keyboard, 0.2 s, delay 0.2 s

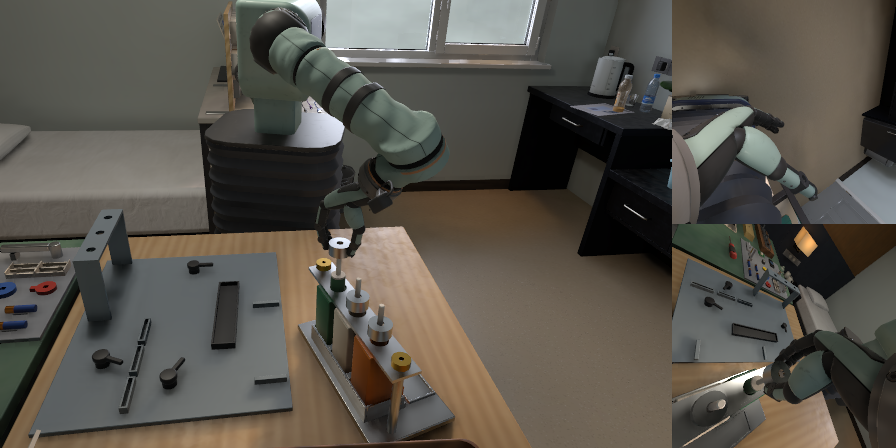R 21 378 633, 0 100 -1, -82 0 57, 27, tips 13 18 104, 20 57 105, 6 58 105. L 55 657 1550, 76 10 -65, -10 -96 -26, 81, tips 13 10 103, 18 -89 104, 3 -90 105. Base. Camera 1469, 2 47 88, 100 -4 0

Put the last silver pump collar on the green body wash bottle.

R> f7 x15
